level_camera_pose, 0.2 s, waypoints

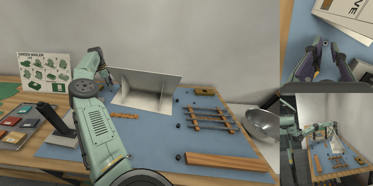R -224 481 643, 16 99 3, 24 -1 -97, 20. Base. Camera 558, 0 66 75, 100 0 0
R444620411516599503524499403020 B500500500

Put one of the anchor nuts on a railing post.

R445620412517599504519500402020
